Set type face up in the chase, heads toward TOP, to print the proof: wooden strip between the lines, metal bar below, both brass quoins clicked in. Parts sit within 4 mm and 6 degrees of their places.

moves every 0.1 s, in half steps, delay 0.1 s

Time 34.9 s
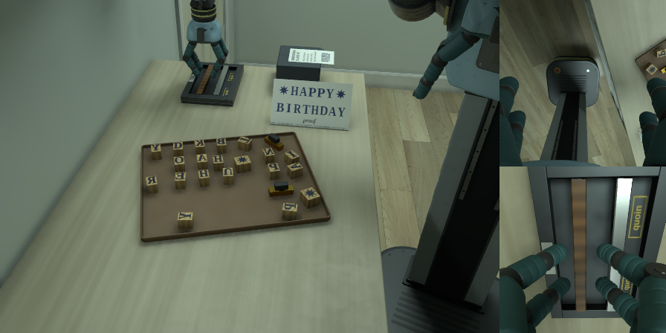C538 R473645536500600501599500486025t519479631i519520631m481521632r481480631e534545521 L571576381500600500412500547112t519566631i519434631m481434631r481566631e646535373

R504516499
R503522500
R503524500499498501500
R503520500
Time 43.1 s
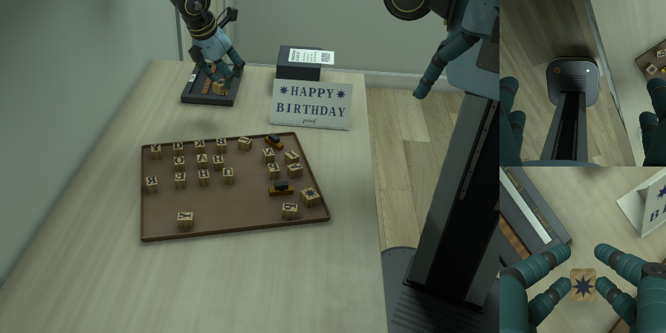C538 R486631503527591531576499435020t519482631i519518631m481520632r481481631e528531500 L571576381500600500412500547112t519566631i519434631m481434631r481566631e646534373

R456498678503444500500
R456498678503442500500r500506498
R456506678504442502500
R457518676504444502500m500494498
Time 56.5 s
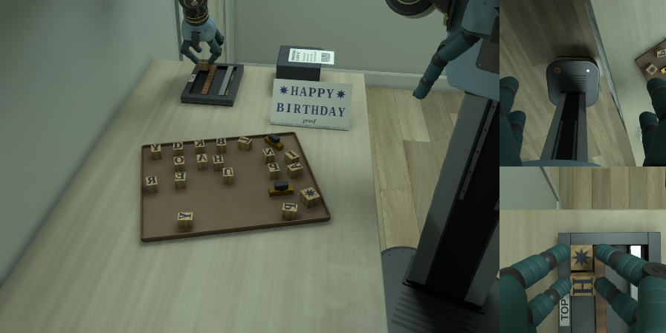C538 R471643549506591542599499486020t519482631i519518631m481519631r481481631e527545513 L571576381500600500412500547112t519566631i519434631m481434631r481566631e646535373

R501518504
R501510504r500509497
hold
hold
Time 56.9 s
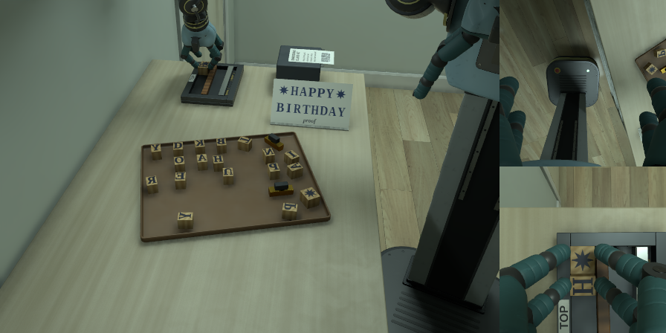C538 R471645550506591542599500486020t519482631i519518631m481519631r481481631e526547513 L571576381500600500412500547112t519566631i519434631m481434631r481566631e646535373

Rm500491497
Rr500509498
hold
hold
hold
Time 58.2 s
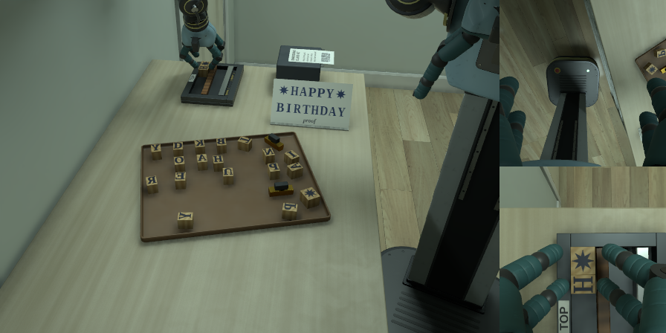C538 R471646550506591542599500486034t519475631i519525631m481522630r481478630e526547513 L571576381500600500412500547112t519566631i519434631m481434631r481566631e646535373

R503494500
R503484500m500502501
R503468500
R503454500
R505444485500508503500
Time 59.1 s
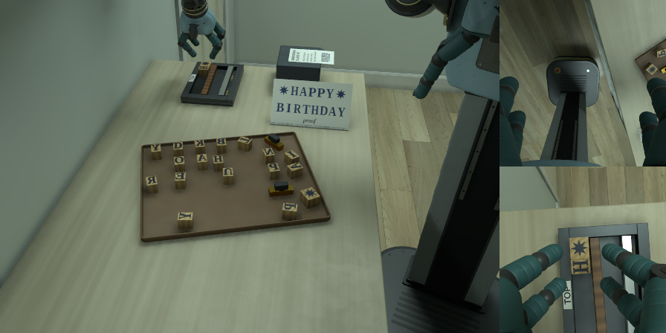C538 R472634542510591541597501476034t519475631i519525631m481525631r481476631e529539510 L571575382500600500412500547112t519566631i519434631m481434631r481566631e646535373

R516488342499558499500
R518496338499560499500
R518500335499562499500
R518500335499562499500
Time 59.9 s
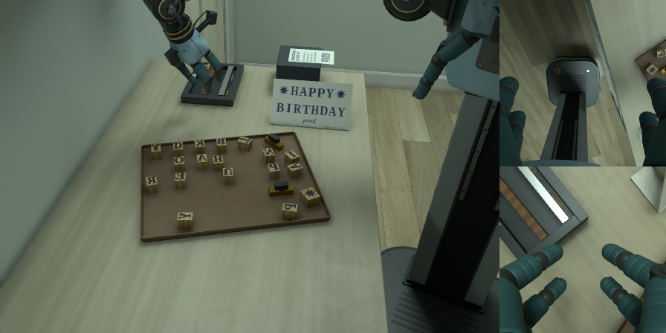C538 R476632491532591528563501423034t519475631i519525631m481525631r481476631e520543499 L571576381500600500412500547112t519566631i519434631m481434631r481566631e646535373

R518502335499562499500e464552473
R516512339497562500500
R515528343497560500500
R512544367497552500500
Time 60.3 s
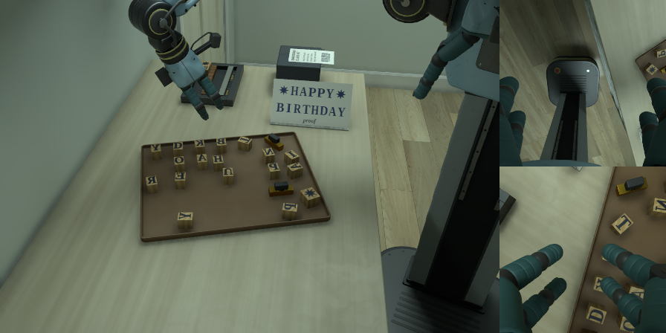C538 R478632468538591518539502408034t519475631i519525631m481525631r481476631e515548496 L571576381500600500412500547112t519566631i519434631m481434631r481566631e646534373

R510552406497538500500
R507548446497524500500
hold
R505514490
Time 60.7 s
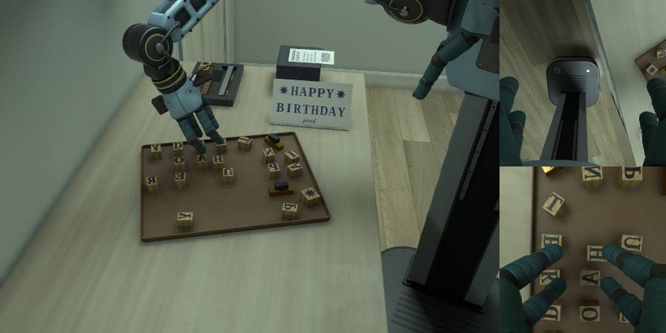C538 R480639451542590509518502402034t519475631i519525631m481525631r481476631e511557490 L571576381500600500412500547112t519566631i519434631m481434631r481566631e646534373

R503504497
R503500500497502500500
hold
hold
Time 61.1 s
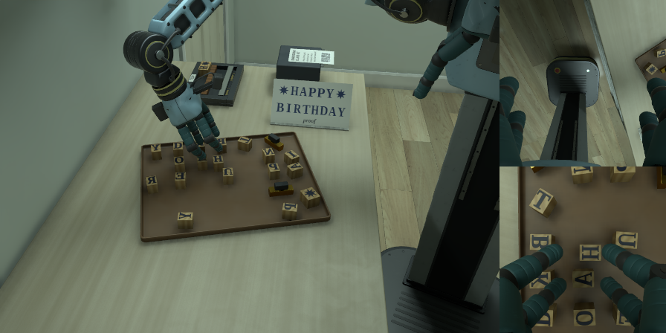C538 R480641449542591507515501401034t519475631i519525631m481525631r481476631e510558490 L571575382500600500412500547112t519566631i519434631m481434631r481566631e646534373

R504506502
R506514500
R506524500
R506530500
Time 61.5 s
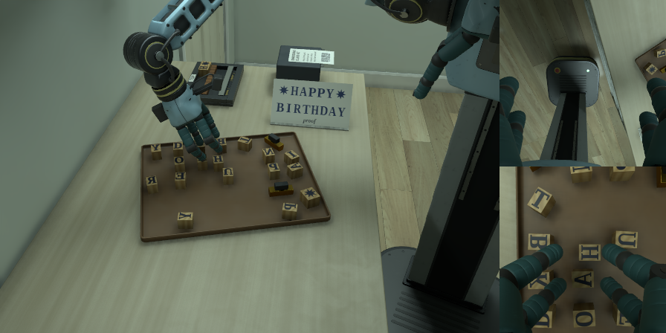C538 R480642449542590506515500401034t519475631i519525631m481525631r481476631e510559490 L571576381500600500412500547112t519566631i519434631m481434631r481566631e646534373

R504528502
R504520502
R503512503
hold
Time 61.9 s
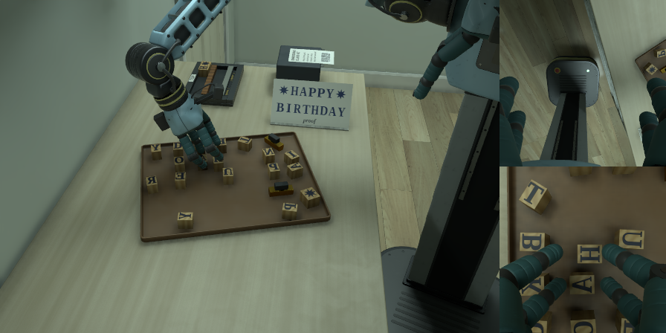C538 R480647449542590506515500401034t519475631i519525631m481525631r481476631e509560488 L571576381500600500412500547112t519566631i519434631m481434631r481566631e646534373

hold
hold
hold
Rt500505500i500495500m500494500r500504500
hold
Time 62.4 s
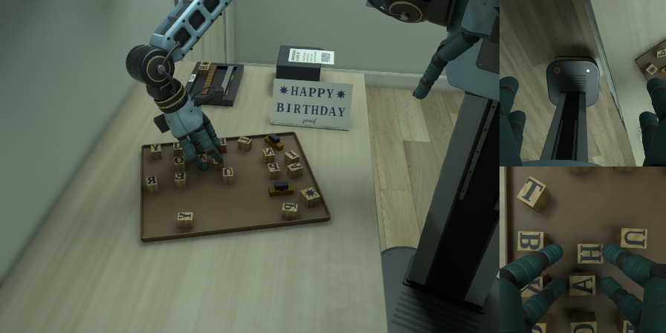C538 R480648449542590506515500401034t519475631i519525631m481525631r481476631e509561488 L571576381500600500412500547112t519566631i519434631m481434631r481566631e646534373

Rt500505500r500504500
Rt500501500i500499500r500500501
Rt500504499i500494499m500493498r500506499
Rt500509497i500486495m500485494r500514495
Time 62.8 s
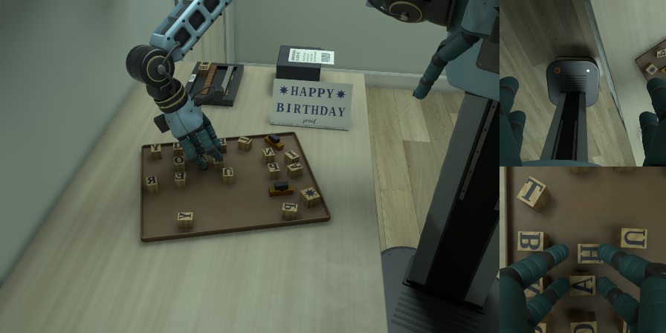C538 R480648449542590506515500401024t519480631i519521631m481520631r481479631e509561488 L571576381500600500412500547112t519566631i519434631m481434631r481566631e646534373

Rt500513495i500479492m500478491r500522491
Ri500484493
R504490502t500494503i500509504m500501501r500501501
R504480502t500491504i500514506
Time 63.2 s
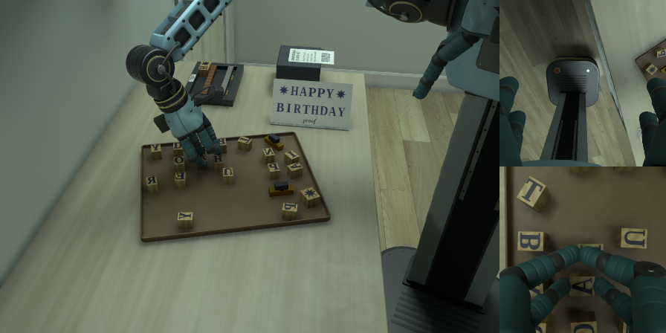C538 R480648449542590506515500401000t519491627i519504625m481518630r481481630e509561488 L571576381500600500412500547112t519566631i519434631m481434631r481566631e646534373

R504460502
R504440502r500503500
R504426519500492500500
R501420548500482500500m500498499r500503499
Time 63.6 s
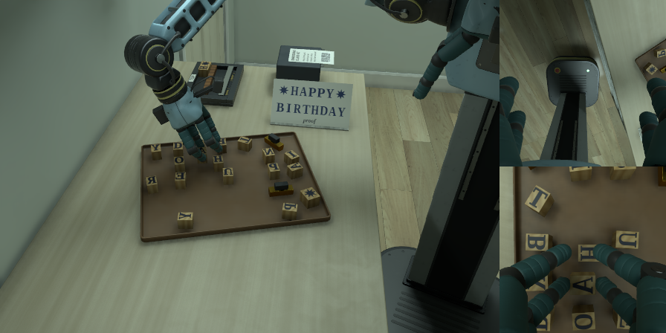C538 R480642449542591506515500401019t519482631i519517631m481520632r481480632e510559490 L571576381500600500412500547112t519566631i519434631m481434631r481566631e646534373

R497430590500466500500r500504499
R493450630501450501500m500497499
R492470658501440501500
R491484674503434500500m500496499
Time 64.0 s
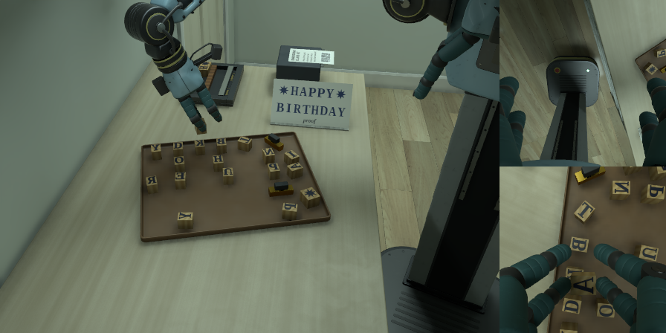C538 R479632463539591513533499406019t519482631i519518631m481520631r481481632e514552496 L571576381500600500412500547112t519566631i519434631m481434631r481566631e646534373

R490492679503432500500
R489496681503430500500r500504498
R487496682503430500500m500495499
R486496684504430499500
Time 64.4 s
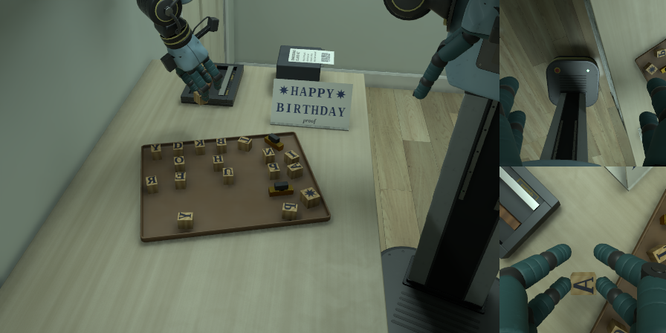C538 R476631491532591526564499424019t519482631i519518631m481520631r481481631e520544502 L571576381500600500412500547112t519566631i519434631m481434631r481566631e646534373

R486496684504430499500
R485496682503428500500m500494499
R486504681503428500500r500505499
R485516679504428502500
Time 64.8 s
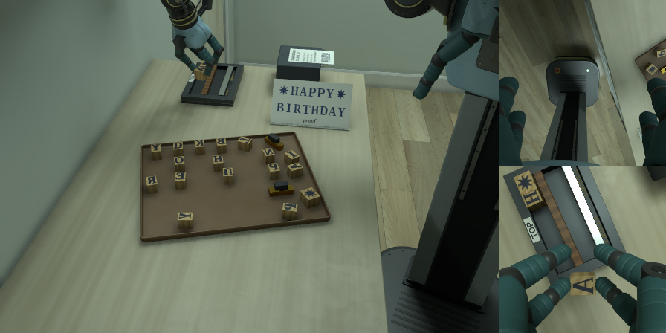C538 R473631519520591536588499453019t519482631i519518631m481519632r481481631e526540507 L571576381500600500412500547112t519566631i519434631m481434631r481566631e646534373

R488532654504438502500m500494498
R491544610504456502500
R494542566504472502500
R498528532r500506498
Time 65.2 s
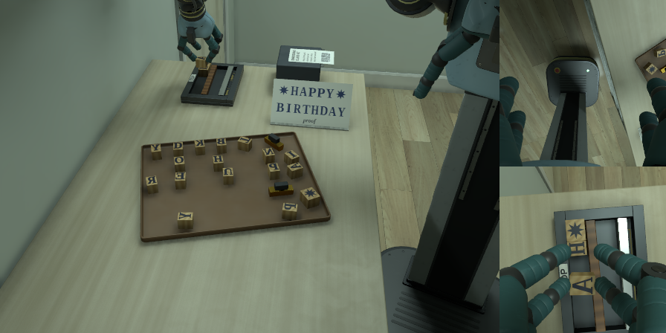C538 R471638543508591541598499483019t519482631i519518631m481519631r481480631e529542513 L571575382500600500412500547112t519566631i519434631m481434631r481566631e646535373

Rm500494498r500507498
R503502506501498501500
hold
Rr500507498
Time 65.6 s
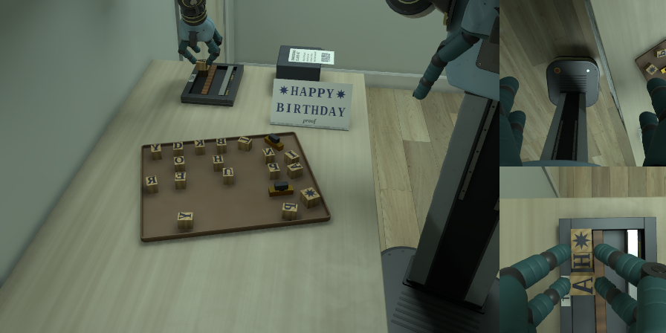C538 R471639544506591542599500486019t519482631i519518631m481519631r481480631e528543513 L571576381500600500412500547112t519566631i519434631m481434631r481566631e646534373

hold
Rr500508498
R501502501
R501508501500498500500
R501518501m500493497r500508498
R503526500
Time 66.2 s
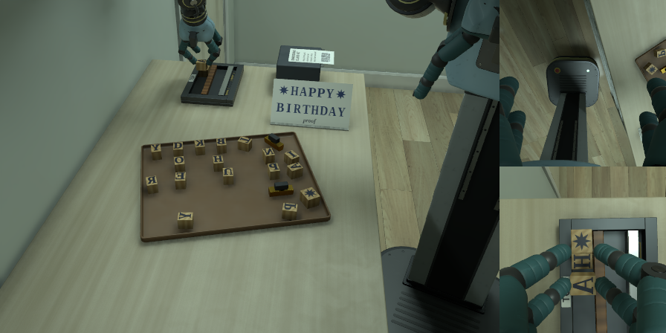C538 R470640544506591542599500486019t519482631i519518631m481519631r481481631e528543513 L571576381500600500412500547112t519566631i519434631m481434631r481566631e646534373

R503530500
R503526503m500492498
R501518504
R503510506r500508498
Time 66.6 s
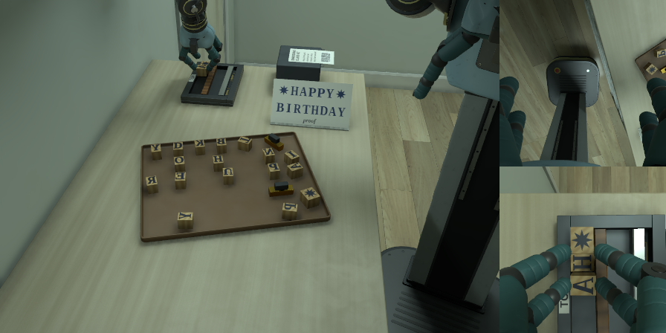C538 R470644545506591542599500486019t519482631i519518631m481519631r481481631e526546513 L571576381500600500412500547112t519566631i519434631m481434631r481566631e646534373

hold
hold
hold
Rt500493500i500507500m500498498r500502498
Rm500499498r500500498
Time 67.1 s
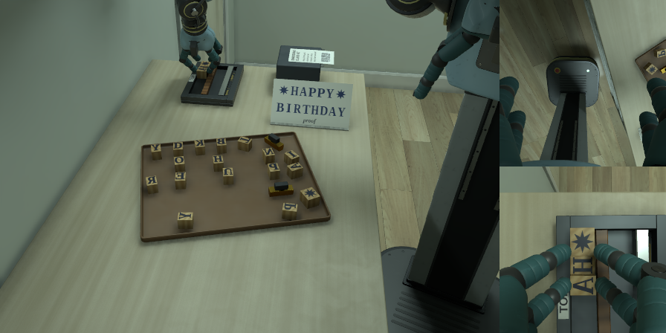C538 R470646545506591542599500486019t519482631i519518631m481519631r481481631e526546513 L571576381500600500412500547112t519566631i519434631m481434631r481566631e646534373

Ri500506500m500500498r500499498
Rm500501499r500499499
Rm500502500r500498499
Rm500503500r500498500
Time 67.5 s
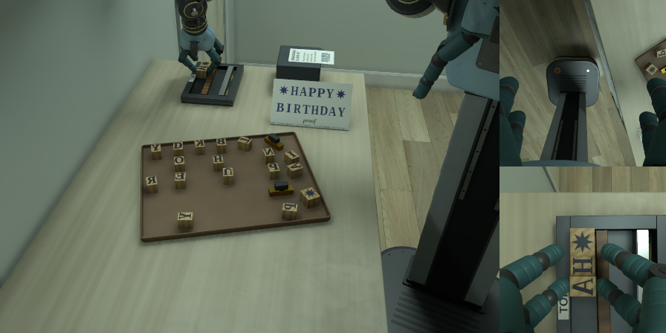C538 R470646545506591542599500486033t519475631i519525631m481520630r481479630e526546513 L571576381500600500412500547112t519566631i519434631m481434631r481566631e646534373

R501496501m500504501r500497501
R501488501r500497501
R503476500r500497501
R503462500m500501501
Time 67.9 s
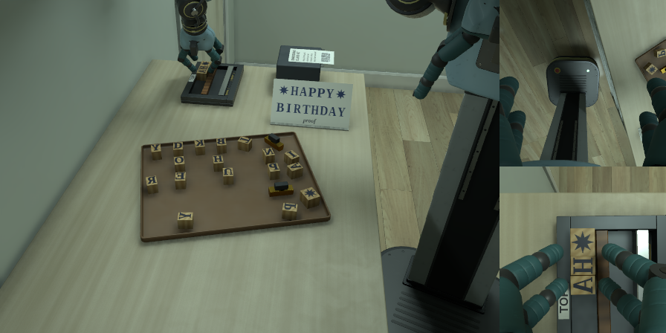C538 R470645545506591542599500486034t519475631i519525631m481524630r481477630e526546513 L571576381500600500412500547112t519566631i519434631m481434631r481566631e646534373

R506450495
R515440469
R526438437
R543450397e532442484
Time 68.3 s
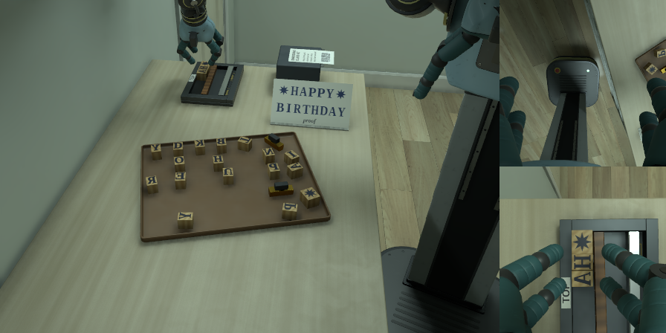C538 R471639544506591542599500486034t519475631i519525631m481525631r481475631e528542513 L571576382500600500412500547112t519566631i519434631m481434631r481566631e646534373

R554466364
R563482345499502499500
R566492336
R569498334499502499500
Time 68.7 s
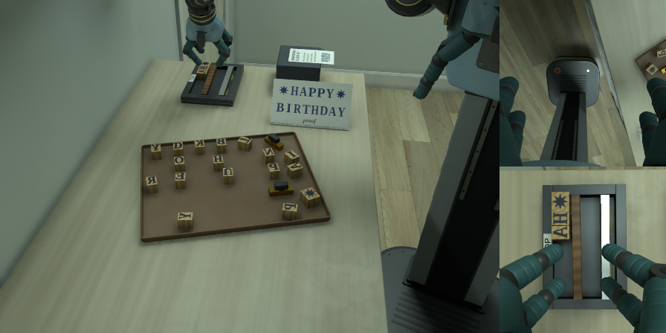C538 R478632525505590542599501486034t519475631i519525631m481525631r481475631e533532509 L571576381500600500412500547112t519566631i519434631m481434631r481566631e646534373

R570500332
R570500332
R570500332
R570500332
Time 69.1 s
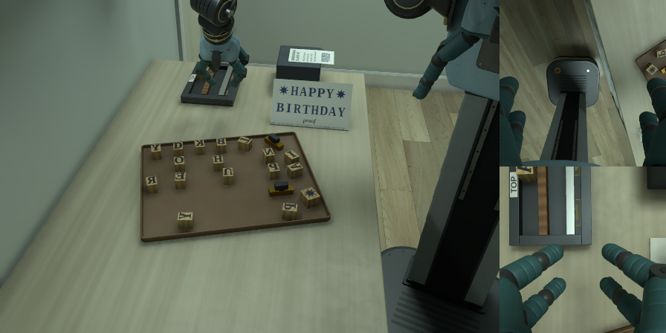C538 R489632495505590543599501486034t519475631i519525631m481525631r481475631e531528501 L571576381500600500412500547112t519566631i519434631m481434631r481566631e646534373

R569500334499502499500
R567500332
R569500331
R569502331
